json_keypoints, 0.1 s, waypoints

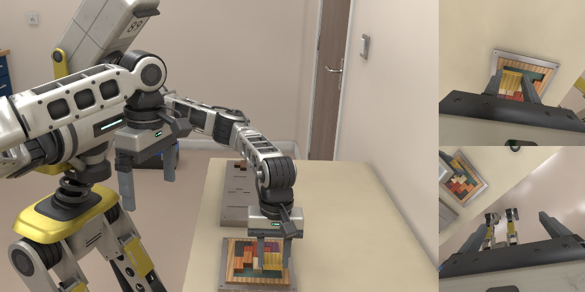R 370 -201 273, 0 0 -100, 0 -100 0, 110. L 545 -23 58, 0 0 -100, -92 -39 -1, 40. Base. Camera 779 -732 620, -42 83 -37, 89 46 0
{"right": {"points": [370.4, -200.5, 393.2, 370.4, -135.5, 273.1, 370.3, -265.5, 273.2]}, "left": {"points": [544.1, -23.2, 177.8, 516.8, -34.5, 57.7, 572.4, -10.9, 58.0]}, "base": [0.0, 0.0, 0.000]}

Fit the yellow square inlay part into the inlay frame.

{"right": {"points": [370.5, -200.8, 392.9, 370.4, -135.8, 273.0, 370.3, -265.8, 272.9]}, "left": {"points": [544.3, -22.4, 172.4, 520.5, -32.9, 52.3, 568.8, -12.5, 52.4]}, "base": [-0.1, -0.1, 0.000]}
